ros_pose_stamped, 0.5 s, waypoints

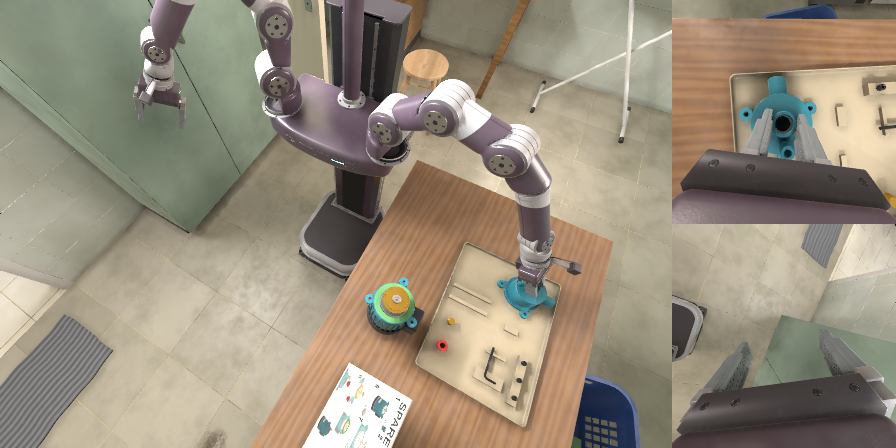R 323 -430 354, 32 -29 -90, 54 -73 42, 94. L 148 751 85, 13 49 -86, 97 -25 1, 33. Base. Camera 640 377 1004, -37 -25 -89, -50 86 -3
right_pose: {position: {x: 0.3228, y: -0.4297, z: 0.3538}, orientation: {x: 0.923, y: 0.316, z: 0.105, w: 0.193}}
right_gripper: {position: 0.0940}
left_pose: {position: {x: 0.1477, y: 0.7507, z: 0.0853}, orientation: {x: -0.762, y: -0.591, z: -0.211, w: 0.160}}
left_gripper: {position: 0.0327}
base: {forward: 0.0000, left: 0.0000, turn_left: 0.000}

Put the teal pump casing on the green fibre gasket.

right_pose: {position: {x: 0.3224, y: -0.4297, z: 0.3539}, orientation: {x: 0.924, y: 0.314, z: 0.106, w: 0.190}}
left_pose: {position: {x: 0.1534, y: 0.7424, z: 0.1331}, orientation: {x: -0.766, y: -0.587, z: -0.209, w: 0.158}}
left_gripper: {position: 0.0226}
base: {forward: 0.0006, left: -0.0001, turn_left: 0.000}
